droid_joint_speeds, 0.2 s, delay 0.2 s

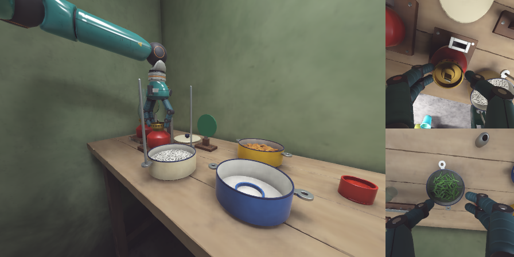R joints 113 79 -70 115 104 -93 -27, 456 -220 945, -1 0 -100, 0 100 0, 56, tips 0 -37 145, 12 36 146, -12 36 146. L joints 115 93 -93 95 -77 81 -59, 510 414 885, -1 2 -100, 8 -100 -2, 56, tips 0 37 146, 12 -36 147, -12 -36 147. Torso joints 386. Base. Camera 174 50 964, 83 52 -20, 54 -84 0

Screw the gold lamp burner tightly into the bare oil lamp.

[0.00, 0.00, 0.00, 0.00, 0.00, 0.00, 0.00, 0.55, 0.000, 0.000, 0.000, 0.000, 0.000, 0.000, 0.000, 0.000, 0.000, -0.03, 0.00, 0.04, -0.03, 0.00, 0.02, 1.40, 0.62, 0.000, -0.022, -0.003, 0.000, 0.013, -0.002, 0.000, 0.011, -0.002, 0.000, 0.000, 0.000, 0.00]
